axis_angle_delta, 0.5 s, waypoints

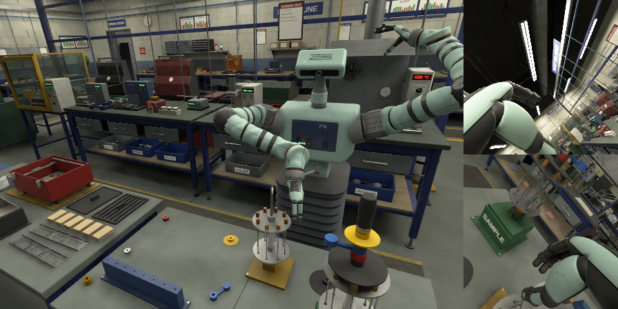R 441 23 276, 0 3 -100, 98 19 0, 31, tips 12 18 105, 20 61 106, 6 62 106. L -153 209 791, -38 -78 -50, 25 43 -87, 81, tips 13 10 103, 18 -89 104, 3 -90 105. Base. Camera 1185 167 812, -82 -42 -39, -44 90 -4

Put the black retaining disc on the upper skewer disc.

right position: -2.0 8.1 -17.0; rotation: 0.49 -0.03 -0.87 24.6; gripper: 3.8; thumb: 0.0 -0.4 0.0; index: 0.0 0.3 0.0; middle: 0.0 0.3 0.0
left position: 0.1 0.0 0.0; thumb: 0.0 0.0 0.0; index: 0.0 0.0 0.0
base: 0.0 0.0 0.0
